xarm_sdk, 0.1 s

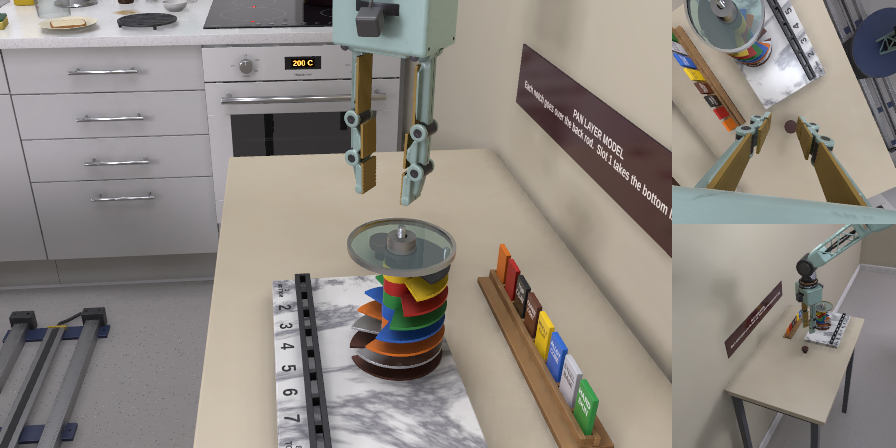R 872 0 1023, 0 -1 -100, -82 58 0, 51. Base. Camera 779 -788 1377, 3 88 -47, 100 -4 0
arm.set_servo_cartesian([872.5, 0.2, 1022.6, -179.8, -0.8, -125.2])
arm.set_gripper_position(247)
base.move(0.0, 0.0, 0.0)

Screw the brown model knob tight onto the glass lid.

arm.set_servo_cartesian([873.6, 34.6, 984.6, -180.2, 0.1, -112.2])
base.move(0.1, -0.1, 0.0)
